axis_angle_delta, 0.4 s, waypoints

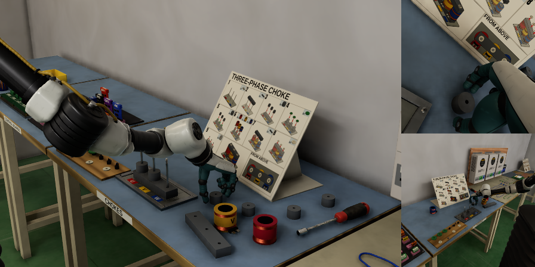R 338 -644 23, 0 0 -100, 76 -65 0, 49, tips 15 15 125, 23 79 125, 6 79 125, -10 40 66, -21 39 60. Base. Camera -879 -887 663, 91 21 -35, 22 -98 -1

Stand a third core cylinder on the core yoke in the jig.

position: 0.0 0.0 0.0; rotation: 0.07 0.96 -0.26 0.4; gripper: 4.0; thumb: 0.0 0.5 0.0; index: 0.0 -0.4 0.0; middle: 0.0 -0.5 0.0; ring: 0.0 0.0 -0.1; little: 0.0 0.0 0.0
base: 0.0 0.0 0.0
